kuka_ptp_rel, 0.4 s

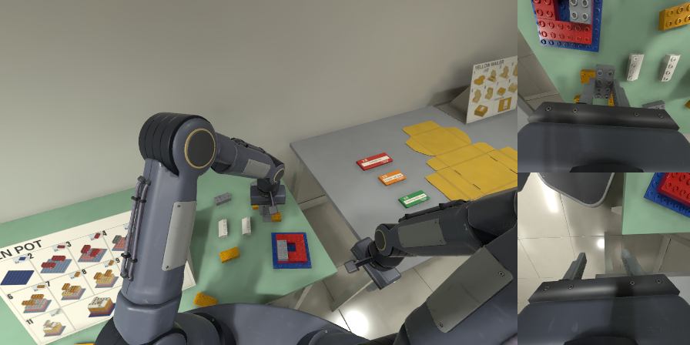R joints -17 21 -34 137 -22 21 66, 290 -264 91, 0 0 -100, 86 50 0, 66. L joints -27 53 -6 92 -20 44 46, 477 23 85, 1 0 -100, -14 99 0, 30. Torso joints 507. Base. Camera 51 7 759, 67 7 -74, 10 -99 0

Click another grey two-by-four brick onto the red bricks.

R: PTP_REL {A1 -0.02, A2 -0.04, A3 0.00, A4 -0.03, A5 0.01, A6 0.08, A7 -0.01}
L: PTP_REL {A1 -11.99, A2 3.33, A3 1.40, A4 0.35, A5 1.92, A6 0.14, A7 10.78}
L: GRIP(0.7)
